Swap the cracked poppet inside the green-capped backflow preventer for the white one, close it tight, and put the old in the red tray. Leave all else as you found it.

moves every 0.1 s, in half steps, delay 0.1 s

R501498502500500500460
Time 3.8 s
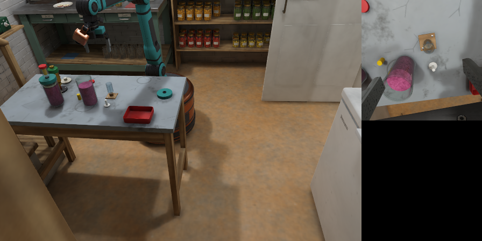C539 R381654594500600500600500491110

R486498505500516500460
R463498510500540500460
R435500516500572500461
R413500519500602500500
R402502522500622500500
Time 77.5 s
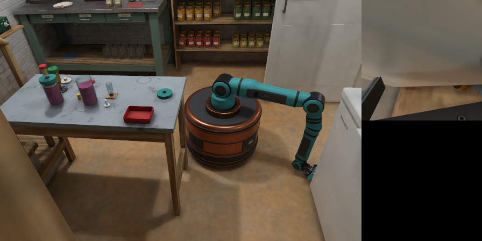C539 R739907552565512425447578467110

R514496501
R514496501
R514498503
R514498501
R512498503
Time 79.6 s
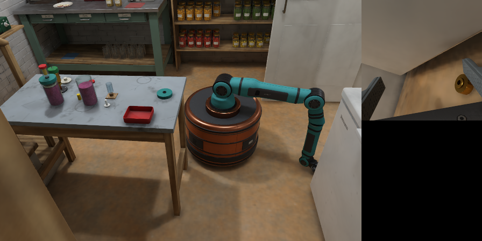C539 R755907561565512425447578467110

hold
R500488502
R500480502
R499474504505502497500
R497474505510506492500
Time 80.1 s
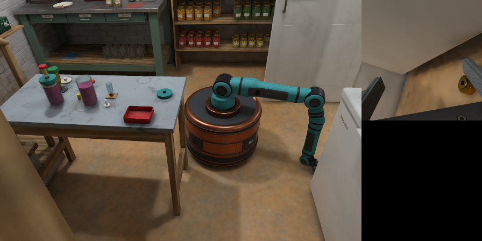C539 R756906562565512425447578467110

R496472507522514485500
R496470507535522475460
R495470511545532467460
R495472513548538460460
R494474515552546453468
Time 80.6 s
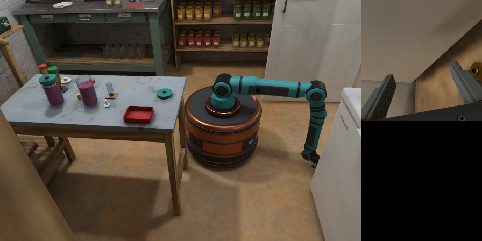C539 R755900563556520419458591494070

R496478518555552447500
R495484521557558439500
R495488523556564435500
R495496523553572430500
R495502521550576427500
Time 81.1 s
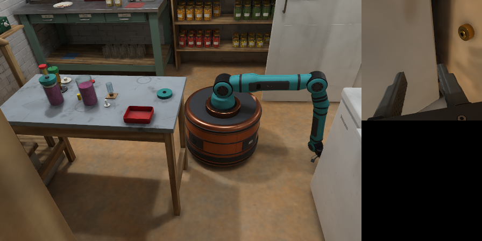C539 R754897568532537413508590542044

R496510518544580424500
R496516516540582425500
R496522509535582428500
R497524505530580433500
R494528499524576440500
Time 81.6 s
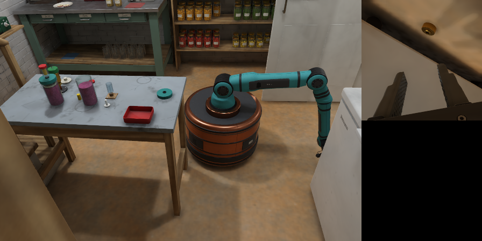C539 R753901571505556417578549538044

R496528493519572445500
R496528489516564450500
R495526486512558458500
R497524487508550465500
R497522485506540473500
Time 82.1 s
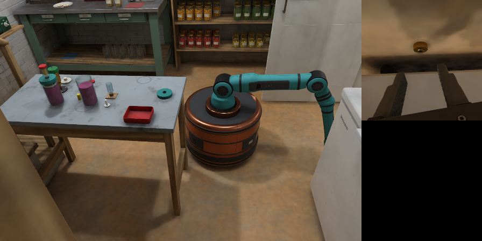C539 R752908569490568427599510495044

R497518485504524482500
R498516483
R496510489
hold
hold
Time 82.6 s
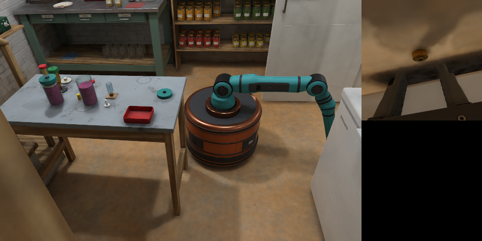C539 R751912566486571431598500481044

R500496500
hold
R500498498
R500510492
R497522485
R496530481
R497528479
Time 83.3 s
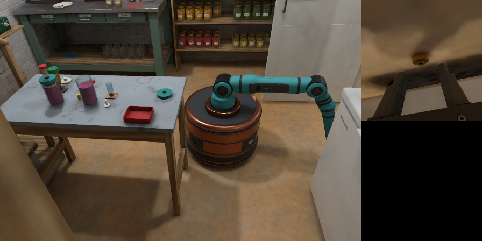C539 R751915564486571431598500481044

R496524481
R496520483
R499512487
hold
hold
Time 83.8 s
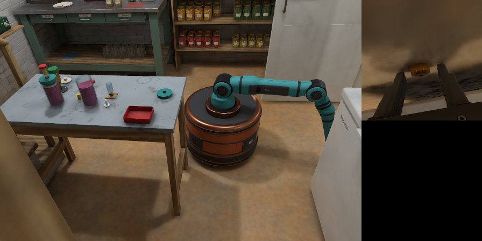C539 R751920560486571431598500481044

hold
R498498500500500500474
hold
hold
hold
hold
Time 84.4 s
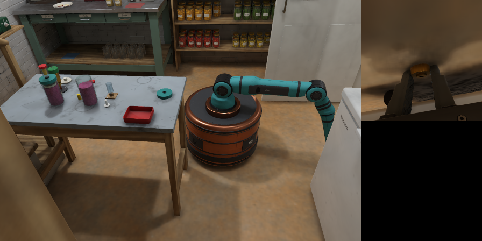C539 R750920560486571431598500481025

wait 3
R501494504
R502490509
R502486517506500499500
R500484525515500497500
R500482537528500494500
R498478551541502491500
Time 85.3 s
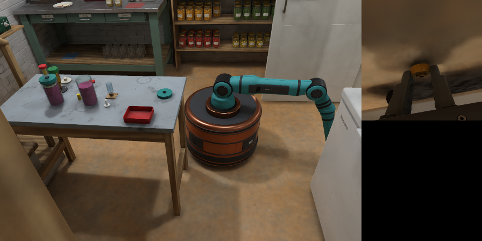C539 R751919563487575435598501481025

R496478571554502488500
R496478587562500488500
R496482589558500487500
R498486580552500489500
R498490571545500490500
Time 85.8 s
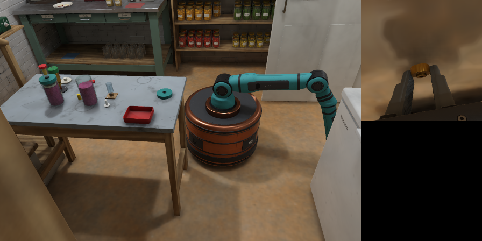C539 R750915580494595469598501481025

R497490567543500492500
R497492565539500491500
R498496563539500493500
R496498563539500493500
R496498563539500493500
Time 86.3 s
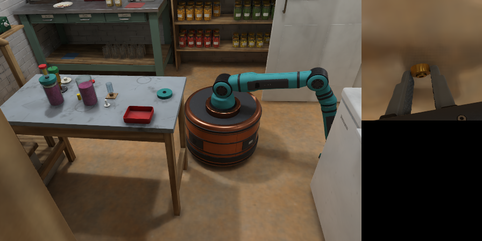C539 R749914594499600499598501481025

R495500565541500491500
R496504569548500489500
R496508569554500488500
R500510564554500488500
R502512554552500488500
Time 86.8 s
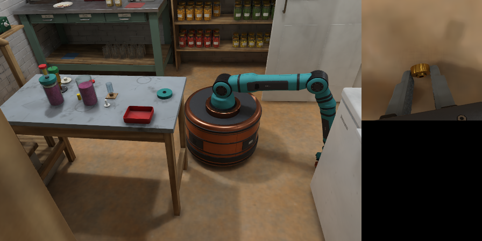C539 R747916609505594533598501481025

R501512539543500490500
R498512526533500491500
R501508515
R500508508509500498500
R499506504
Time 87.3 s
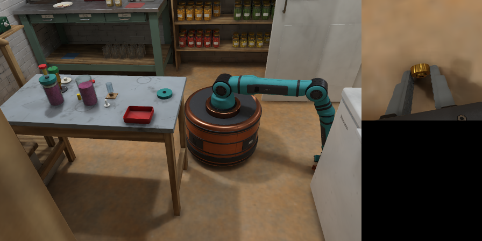C539 R747919616511582556598500481025

R500504502
R500502500
R500502500
hold
hold
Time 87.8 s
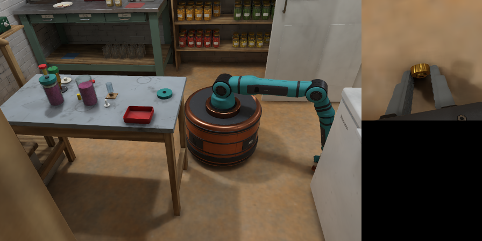C539 R747920616511582557598500481025

hold
hold
R500498500500500500511
hold
hold
hold
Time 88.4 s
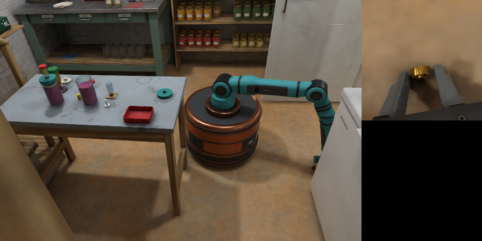C539 R747920616510582557598500481036

R500496500498500500500
R500494500491500502500
R500492500483500504500
R500490500472500506500
R500490502461500507500
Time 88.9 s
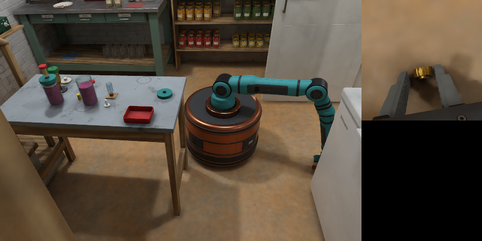C539 R747920616509585551598501481036

R500490502451500509500
R500492500444500512500
R502492500448500511500
R502494500457500508500
R502494500466500506500
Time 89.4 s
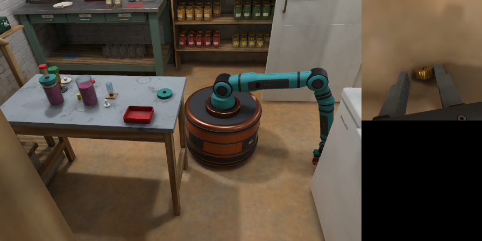C539 R747919616502598518598501481036

R500496500468500505500
R500496502470500505500
R500496502470500507500
R500496500468500507500
R500498498466500506500
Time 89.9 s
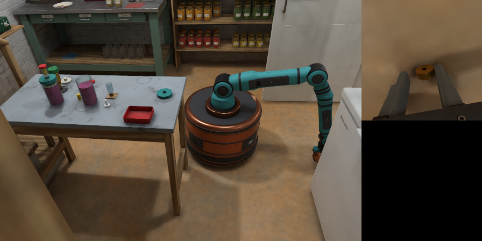C539 R747918617498600494598501481036

R500498498466500506500
R502498499466500506500
R500498500461500507500
R500500500451500509500
R502502499444500510500
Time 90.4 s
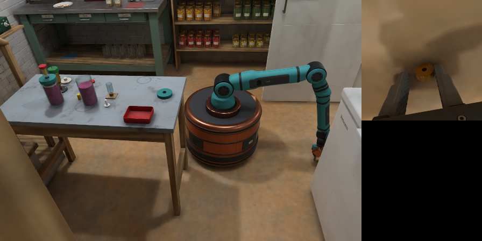C539 R747919616492594468598501481036

R502502499446500510500
R502502499455500508500
R502500500464500506500
R500500500474500504500
hold
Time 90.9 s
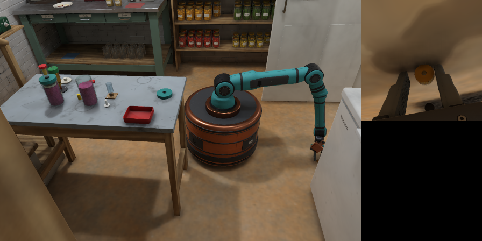C539 R748920616487577437598501480036

hold
hold
R504500499
R506502499
hold
hold
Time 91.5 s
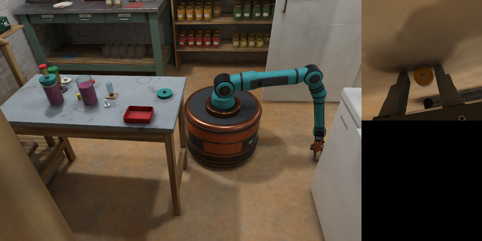C539 R748920616486574435598501480036

hold
R500496500500500500465
hold
hold
hold
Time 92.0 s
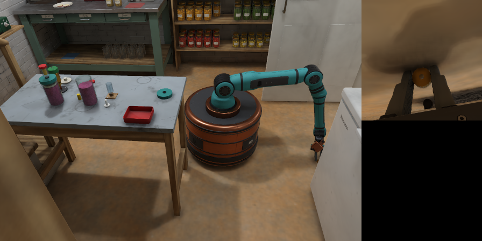C539 R748920616486574435598501480024

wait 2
R500484500
R500466500
R500432500
R498400500
R494370501
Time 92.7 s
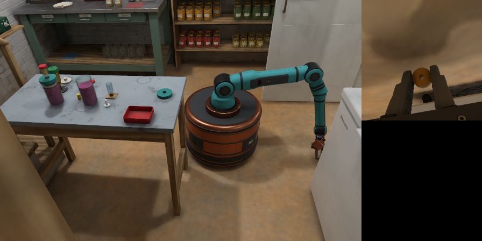C539 R748913616487574435598501481024

R491350502500500500500
R487340503
R485338505502500500500
R482338506
R478340505504500501500
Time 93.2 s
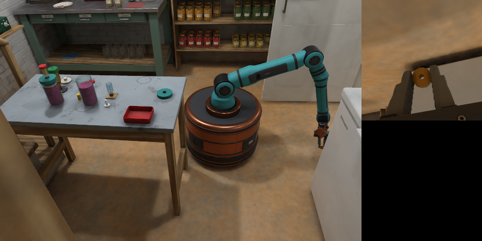C539 R746880617488575435598500481024

R476340507504502499500
R471340508506502499500
R469340509508502500500
R467342511508500500500
R465344510509500498500
